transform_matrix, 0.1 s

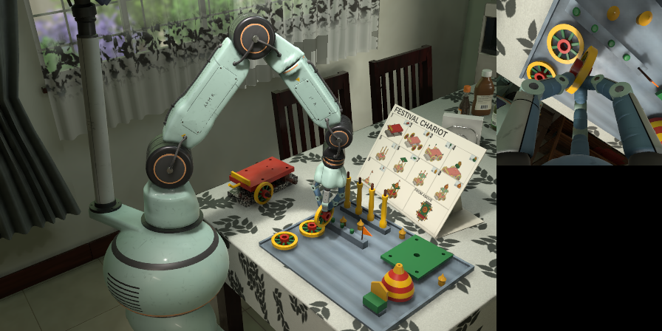R 300 -282 133, 3 16 -99, -21 -96 -16, 7, tips 0 -15 147, 7 7 146, -7 7 146. Base. Camera -853 -871 961, 71 53 -47, 57 -82 -6
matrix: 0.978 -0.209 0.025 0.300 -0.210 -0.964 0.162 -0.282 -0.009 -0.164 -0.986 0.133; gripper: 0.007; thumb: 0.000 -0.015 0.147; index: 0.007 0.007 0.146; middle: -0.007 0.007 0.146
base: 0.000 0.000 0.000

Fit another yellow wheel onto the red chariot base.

matrix: 0.976 -0.217 0.022 0.335 -0.217 -0.964 0.156 -0.247 -0.013 -0.157 -0.987 0.143; gripper: 0.000; thumb: 0.000 -0.007 0.144; index: 0.002 0.002 0.143; middle: -0.003 0.002 0.143
